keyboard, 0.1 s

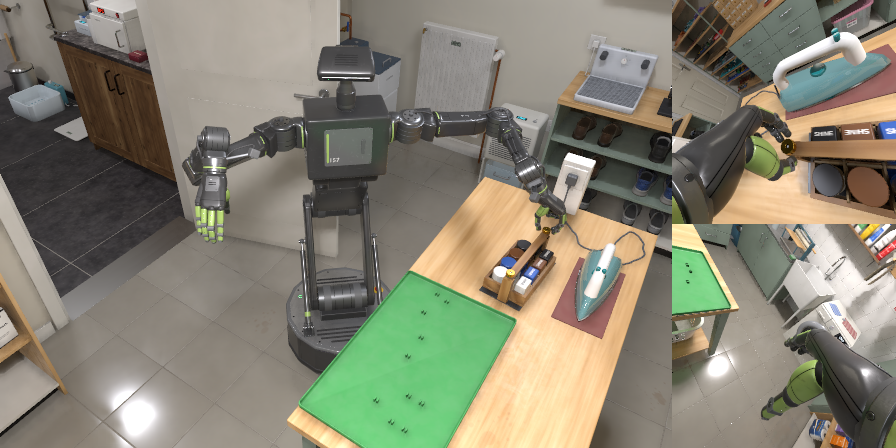R -298 906 1085, 0 100 0, -4 0 -100, 96, tips 15 -12 123, 21 106 124, 4 106 125, -13 107 122, -28 104 102. L 692 1124 1330, -2 100 -2, -98 -1 21, 30, tips 15 -24 124, 24 -70 125, 6 -70 125, -10 -40 66, -22 -39 59. Base. Camera 1256, 0 64 77, 100 0 0

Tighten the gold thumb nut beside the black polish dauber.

L> q12 x1
